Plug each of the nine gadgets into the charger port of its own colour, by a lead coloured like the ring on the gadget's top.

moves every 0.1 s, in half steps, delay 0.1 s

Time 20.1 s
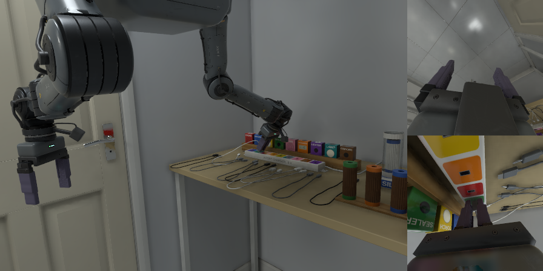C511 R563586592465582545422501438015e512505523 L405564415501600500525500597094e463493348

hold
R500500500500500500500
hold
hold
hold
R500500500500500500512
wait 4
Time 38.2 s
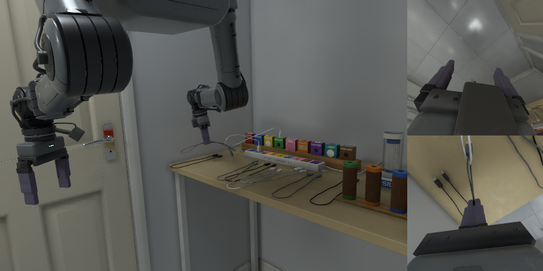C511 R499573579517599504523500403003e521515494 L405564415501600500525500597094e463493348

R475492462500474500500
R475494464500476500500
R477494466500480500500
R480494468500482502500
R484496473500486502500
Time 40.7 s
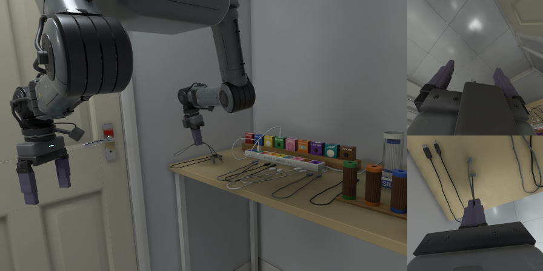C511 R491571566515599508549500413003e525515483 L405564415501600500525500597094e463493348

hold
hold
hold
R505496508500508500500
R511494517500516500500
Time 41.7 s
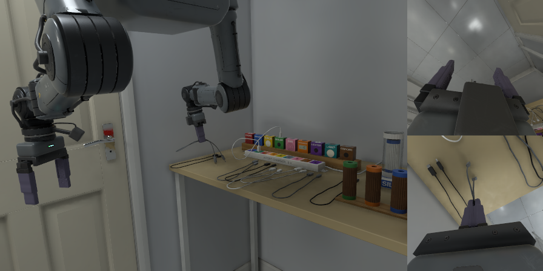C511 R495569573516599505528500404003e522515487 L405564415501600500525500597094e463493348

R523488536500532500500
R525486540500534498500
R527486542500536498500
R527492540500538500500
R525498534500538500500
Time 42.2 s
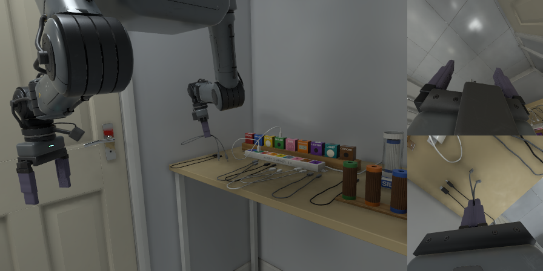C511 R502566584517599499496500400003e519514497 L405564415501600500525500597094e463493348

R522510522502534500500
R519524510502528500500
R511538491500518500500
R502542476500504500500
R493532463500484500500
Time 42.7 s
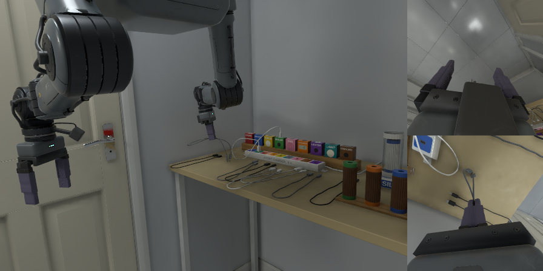C511 R507571586516599495472500404003e519513502 L405564415501600500525500597094e463493348

R485516457500468500500
R481508456500458500500
R479506458500454500500
R481512460500456500500
R483518463500462500500
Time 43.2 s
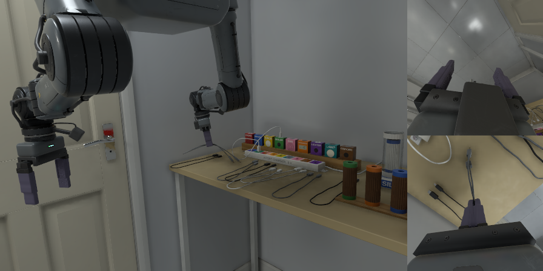C511 R502575575517599501505500400003e522515491 L405564415501600500525500597094e463493348

R487526463498466500500
R489532465498470500500
R489534465500472500500
R489536465500472500500
R489538465500472502500
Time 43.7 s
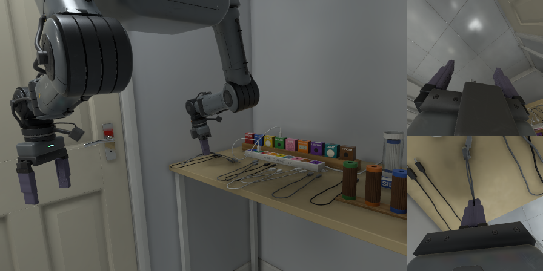C511 R499583565517598506535500406003e528514483 L405564415501600500525500597094e463493348

R488538467500474502500
R492536471500476500500
R494534477500478500500
R495528484500482500500
R497522488500486500500
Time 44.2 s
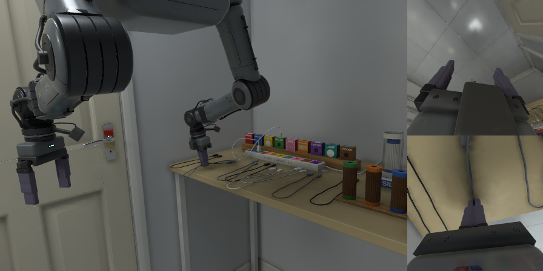C511 R496593557515599509555500417003e535513481 L405564415501600500525500597094e463493348

R500512494
R500504498
hold
hold
hold
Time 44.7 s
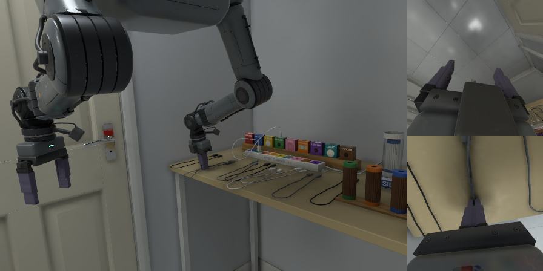C511 R496596556514599510559500419003e537512482 L405564415501600500525500597094e463493348

hold
hold
hold
hold
hold
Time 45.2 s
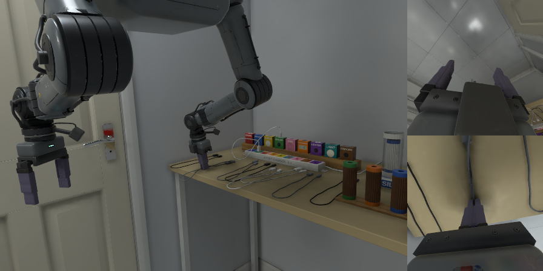C511 R496596556514599510559500419003e537512482 L405564415501600500525500597094e463493348

hold
hold
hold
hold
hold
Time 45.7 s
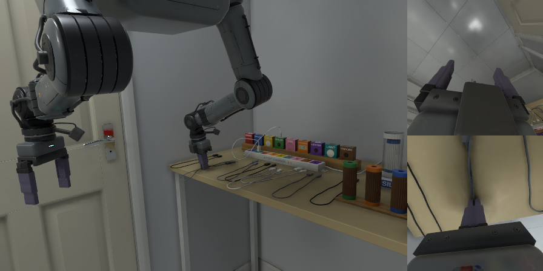C511 R496596556514599510559500419003e537512482 L405564415501600500525500597094e463493348

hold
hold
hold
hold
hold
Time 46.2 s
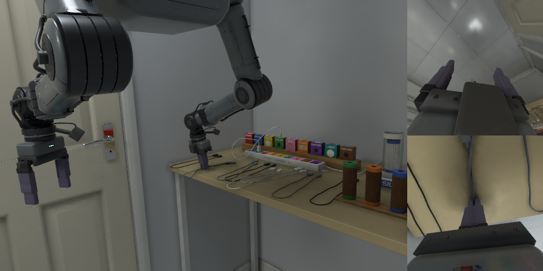C511 R496596556514599510559500419003e537512482 L405564415501600500525500597094e463493348

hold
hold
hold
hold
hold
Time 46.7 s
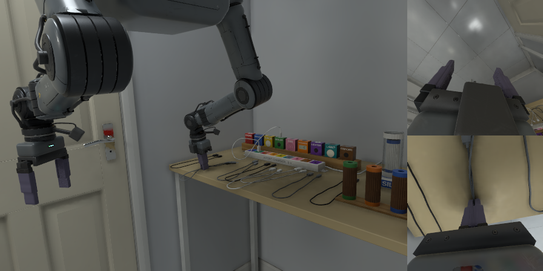C511 R496596556514599510559500419003e537512482 L405564415501600500525500597094e463493348

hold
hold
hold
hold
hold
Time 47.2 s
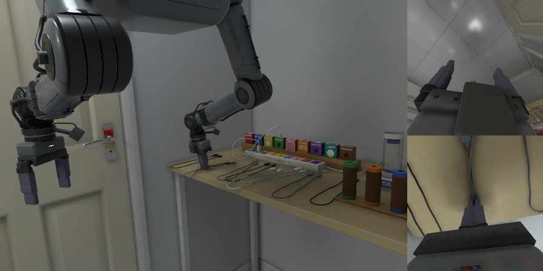C511 R496596556514599510559500419003e537512482 L405564415501600500525500597094e463493348

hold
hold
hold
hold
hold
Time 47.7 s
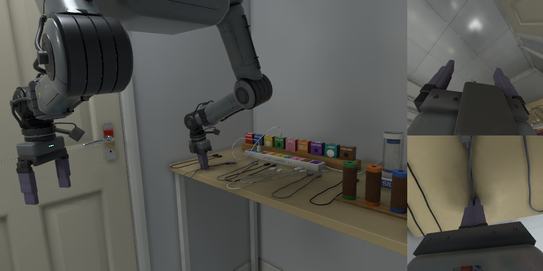C511 R496596556514599510559500419003e537512482 L405564415501600500525500597094e463493348

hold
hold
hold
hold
R500500500500500500524
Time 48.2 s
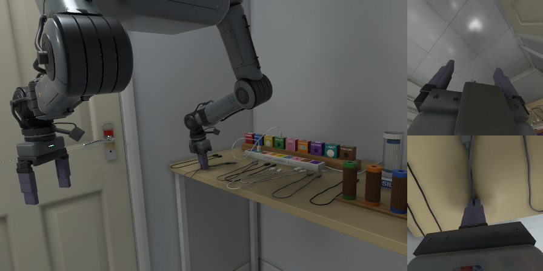C511 R496596556514599510559500419003e537512482 L405564415501600500525500597094e463493348

hold
hold
hold
hold
hold
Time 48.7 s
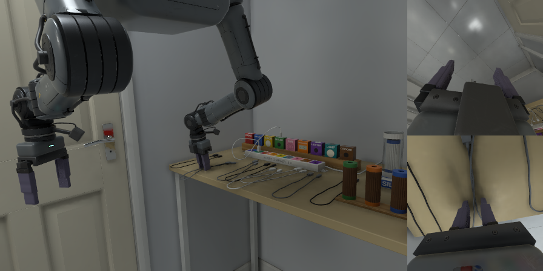C511 R496596556514599510559500419027e537512482 L405564415501600500525500597094e463493348

R500486500
R498458500
R495428508
R496402524
R500396546502492504500
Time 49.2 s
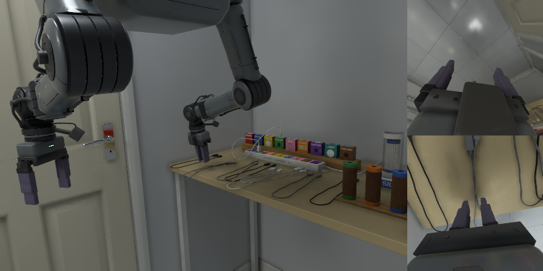C511 R496584557514599510559500419027e536513478 L405564415501600500525500597094e463493348

R507414571503476510500
R511442587507464513500
R512466599513460513500
R514488605520468506500
R514506605529484490500e603482572
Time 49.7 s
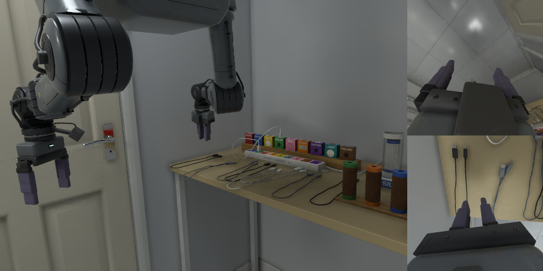C511 R498567579500598519577512438027e517516482 L405564415500600500525500597094e463493348

R513518591534498479500e652460582
R509528561532510470500e637442595
R503532540531516468500e592438605
R502534528527518468500
R506536523525520466500
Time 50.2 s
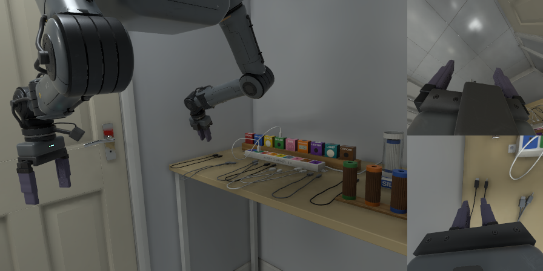C511 R499573599524586545578510438027e545505506 L405564415501600500525500597094e463493348

R508536521525522466500
R509542519523522464500
R507546517521520463500
R503544514516514473500
R503542508509508485500
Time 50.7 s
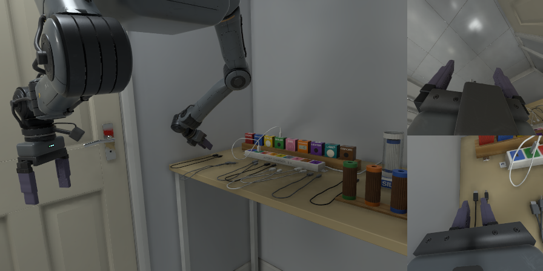C511 R501584605558562553566501425027e531498531 L405564415500600500525500597094e463493348

R506528502
R502512500500502498500
hold
hold
R515504511
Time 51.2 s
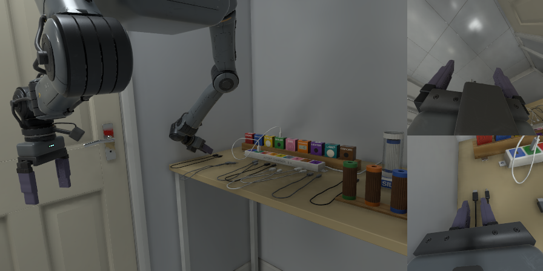C511 R502589606563557552564500423027e519500531 L405564415501600500525500597094e463493348

R532508527
R534512529
R524516522
R515518511
R508516505
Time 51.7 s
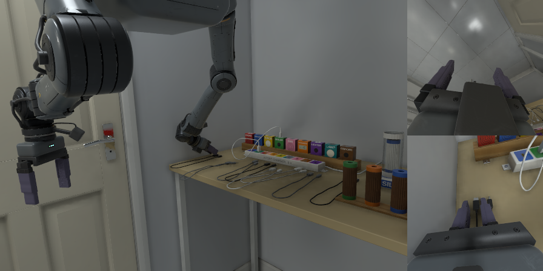C511 R509592611563557552564500423027e518499532 L405564415501600500525500597094e463493348

R504510502
hold
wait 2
R500500500500500500473
hold
hold
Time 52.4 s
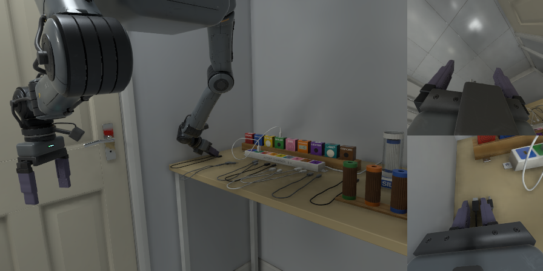C511 R509593612563557552564500423027e515500531 L405564415501600500525500597094e463493348

hold
hold
hold
R490490493
R475472480
R474446472
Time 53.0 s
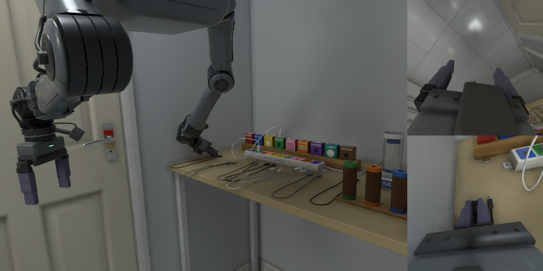C511 R508593611563558552564500423015e516500532 L405564415501600500525500597094e463493348

R488418471500500500500
R510408475498506506500
R535416483497518518500
R549432490494528530500
R557452494493536538500
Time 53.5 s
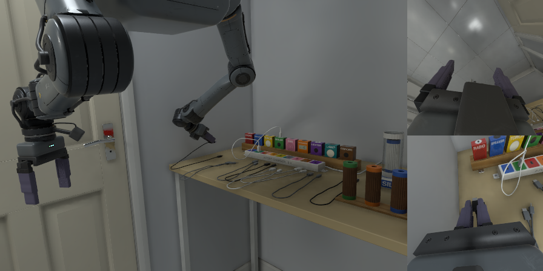C511 R508573604561563548560503420015e538495531 L405564415501600500525500597094e463493348

R558470496495540540500
R559482494497542538500
R557488494499542538500
R555492494499542538500
R551496494501540538500
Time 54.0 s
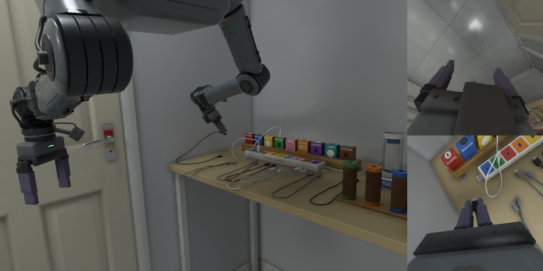C511 R523564603547585525524515404015e542504513 L405564415501600500525500597094e463493348

R548500496503540538500
R548502496507542539500
R546504496509542539500
R542506495511540541500
R540508495513538541500
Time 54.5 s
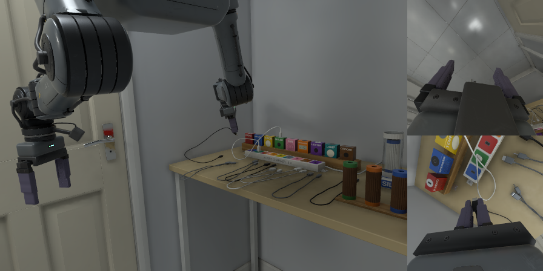C511 R536564601519597515479519404015e525512503 L405564415501600500525500597094e463493348

R538512497513536539500
R534516497515534541500
R532518496517534543500
R529524494515534543500
R528532496515532541500
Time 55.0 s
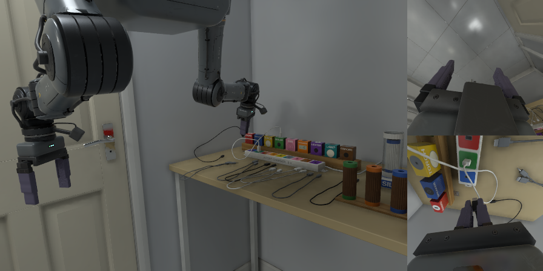C511 R545568600485595528442514420015e502510511 L405564415500600500525500597094e463493348

R524544496517530541500
R516550497513522535500e511464567
R508548499507512519500
R506534500502506506500
R502518498
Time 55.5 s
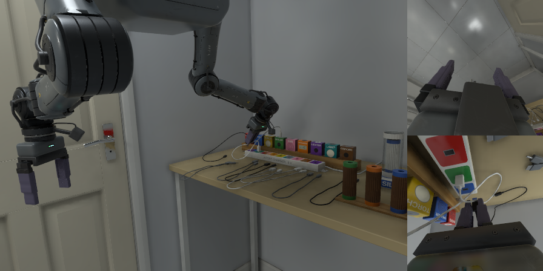C511 R550579600464582545423501436015e500501528 L405564415501600500525500597094e463493348

hold
hold
hold
hold
hold
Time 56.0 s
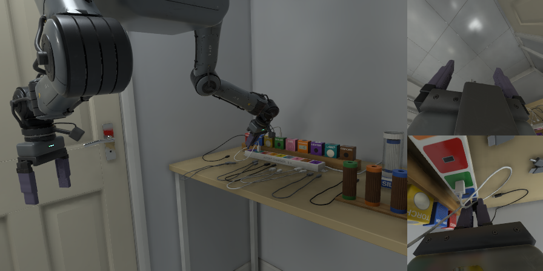C511 R551582600464582545422500437015e501501529 L405564415501600500525500597094e463493348

hold
hold
hold
hold
hold
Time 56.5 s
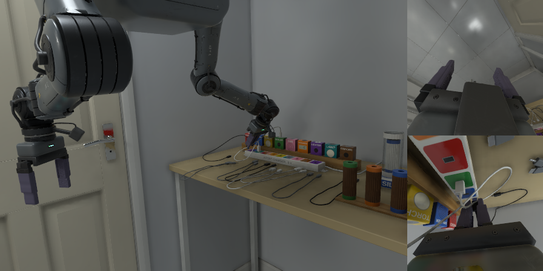C511 R551582600464582545422500437015e501501529 L405564415501600500525500597094e463493348

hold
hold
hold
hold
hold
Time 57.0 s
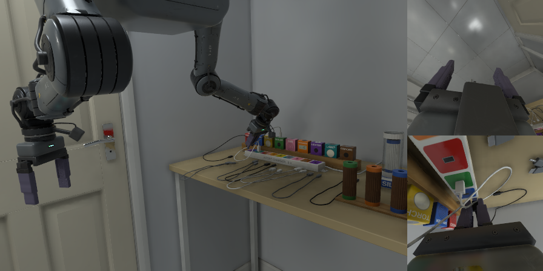C511 R551582600464582545422500437015e501501529 L405564415501600500525500597094e463493348

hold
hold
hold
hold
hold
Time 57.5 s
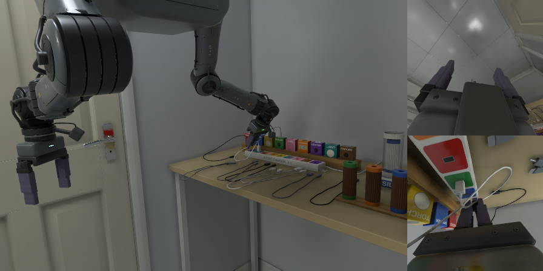C511 R551582600464582545422500437015e501501529 L405564415501600500525500597094e463493348

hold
R502506500
R506510500500498500500
R514508501
R520504502
